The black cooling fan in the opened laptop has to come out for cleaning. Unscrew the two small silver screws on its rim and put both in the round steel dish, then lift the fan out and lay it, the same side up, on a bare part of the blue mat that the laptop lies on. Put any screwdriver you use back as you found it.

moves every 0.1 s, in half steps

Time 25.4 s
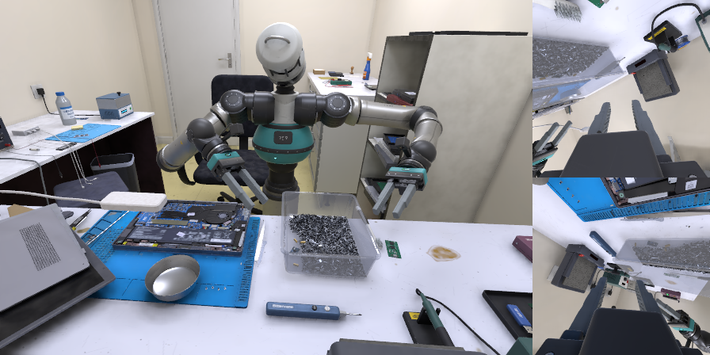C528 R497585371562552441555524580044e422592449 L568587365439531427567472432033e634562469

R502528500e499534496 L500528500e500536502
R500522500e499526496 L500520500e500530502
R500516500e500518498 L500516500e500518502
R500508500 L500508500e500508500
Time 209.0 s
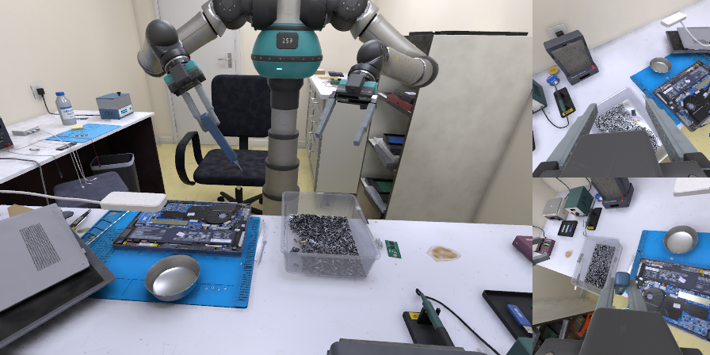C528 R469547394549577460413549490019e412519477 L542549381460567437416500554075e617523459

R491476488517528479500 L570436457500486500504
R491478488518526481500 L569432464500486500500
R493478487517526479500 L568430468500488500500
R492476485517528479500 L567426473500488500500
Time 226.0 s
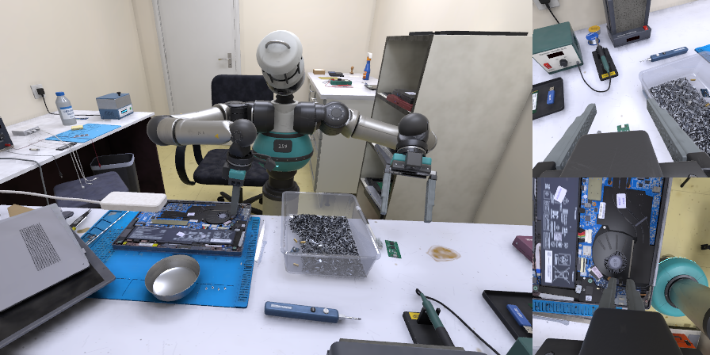C528 R478613405486599501506500600015e426562433 L580590367475567430405500533079e630580459

R502502500e502492500
R504504499e502488500
R504504499e502488500
R500504500e499488502
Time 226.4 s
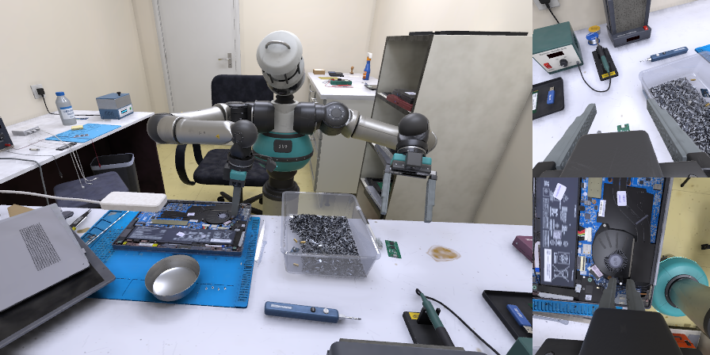C528 R479613404486599501506500600015e427560433 L580590367475567430405500533079e630580459

R498504500
hold
R498502500
R498504500
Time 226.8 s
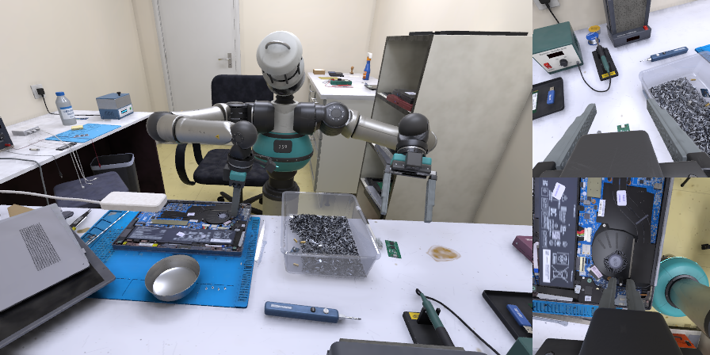C528 R478614404486599501506500600015e426559434 L580590367476567430405500533079e630580459

R498504499
R498504499
hold
R498502500
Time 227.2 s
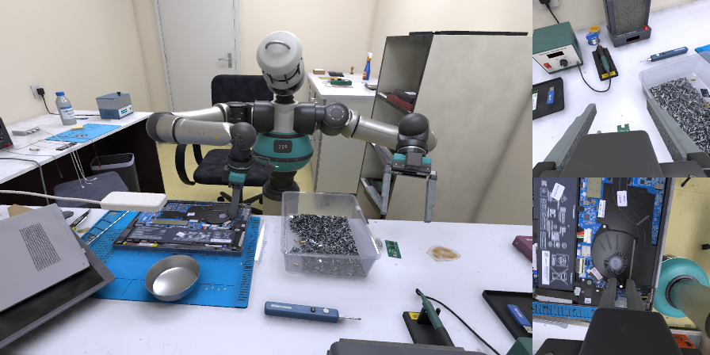C528 R478615404486599501506500600015e426560434 L580590367476567430405500533079e630580459

R498504500
R500500500
hold
hold
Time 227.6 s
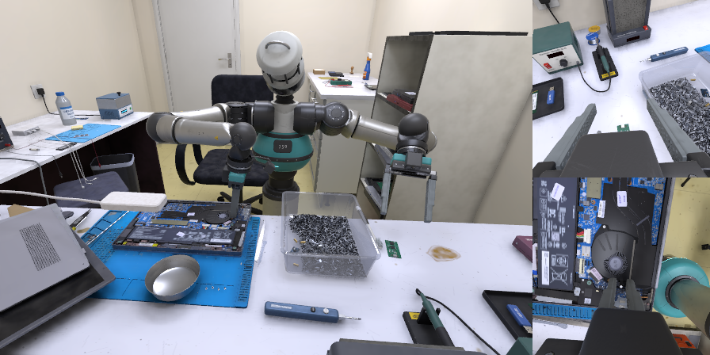C528 R478615404486599501506500600015e426560434 L580590367475567430405500533079e630580459

hold
hold
hold
hold
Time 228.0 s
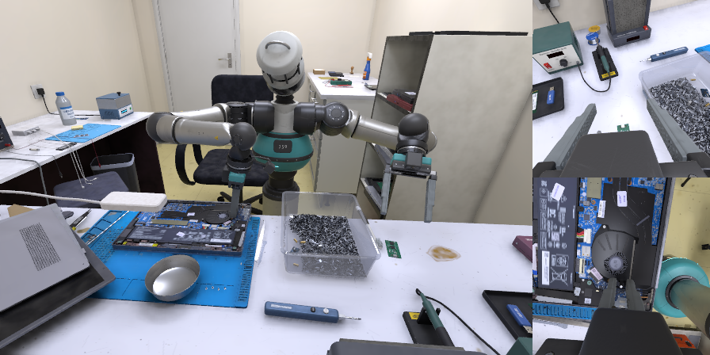C528 R478615404486599501506500600015e426560434 L580590367476567430405500533079e630580459

hold
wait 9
R500502500
hold
R500504502
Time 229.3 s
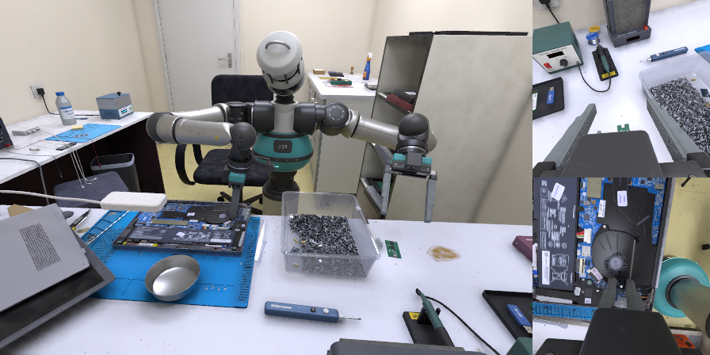C528 R478615404486599501506500600015e426560434 L580590367476567430405500533079e630580459

hold
R500500500
hold
hold
hold
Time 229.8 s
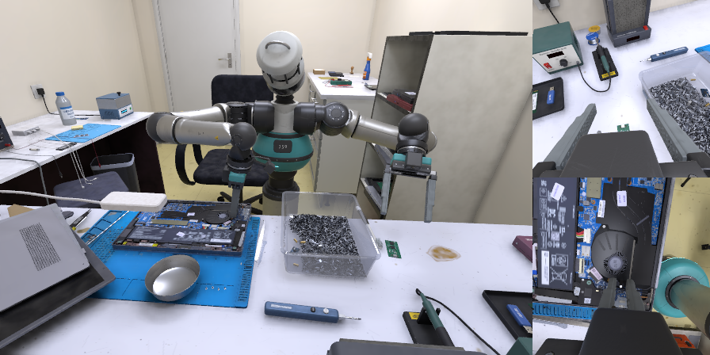C528 R478615404486599501506500600015e426560434 L580590367476567430405500533079e630580459

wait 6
R500500502500500500497
hold
R500500500500500500497
R500500500500500500497
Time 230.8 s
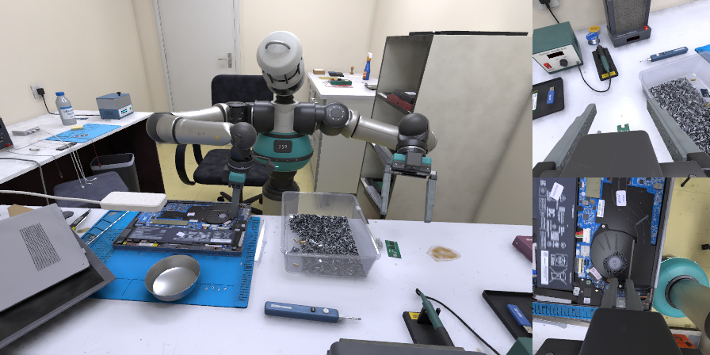C528 R478615405486599501506500600011e426560434 L580590367476567430405500533079e630580459

hold
R500500500500500500497
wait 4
R500500502500500500506
hold
